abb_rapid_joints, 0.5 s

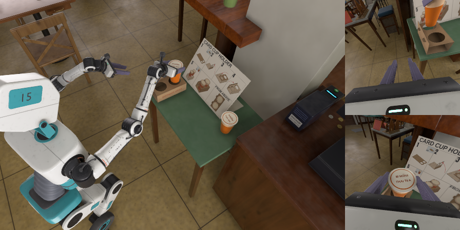R joints 86 0 -23 38 18 -64 9, 837 -146 957, 84 10 -53, 12 -99 0, 93. L joints 71 27 -45 96 -137 84 24, 666 120 886, 74 -22 -64, -36 -93 -11, 40. Torso joints 133. Base. Camera 10 -750 1952, 44 33 -83, 61 -79 1
T_ROB_R: MoveAbsJ [86.3,0.4,-22.9,38.2,18.3,-63.7,8.5], vmax, fine, tool0;
T_ROB_R: g_MoveTo 93.3;
T_ROB_L: MoveAbsJ [71.1,27.1,-45.1,95.5,-136.5,83.9,23.6], vmax, fine, tool0;
T_ROB_L: g_MoveTo 40.2;
Set_torso [133.3];
Set_base [0.0,0.0,0.0];

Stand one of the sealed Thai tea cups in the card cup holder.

T_ROB_R: MoveAbsJ [86.8,0.0,-22.8,37.2,18.4,-63.2,8.5], vmax, fine, tool0;
T_ROB_R: g_MoveTo 83.7;
T_ROB_L: MoveAbsJ [71.1,27.1,-45.1,95.6,-136.5,83.9,23.6], vmax, fine, tool0;
Set_base [-0.1,0.0,0.0];
